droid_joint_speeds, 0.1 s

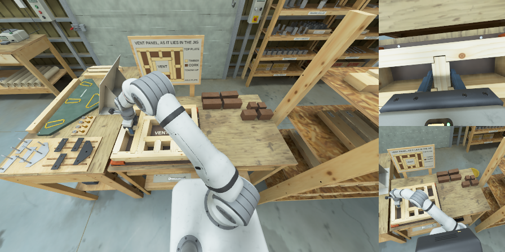R joints -46 49 82 8 44 -49, 494 490 68, 0 14 -99, 100 -1 0, 43. Torso joints 543. Base. Head -2 52. Camera -1 148 718, 62 -2 -79, -4 -100 0

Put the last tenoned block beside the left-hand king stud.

[0.00, 0.00, 0.00, 0.00, 0.00, 0.00, 0.57, 0.000, 0.000, 0.000, 0.00, 0.00, 0.00]
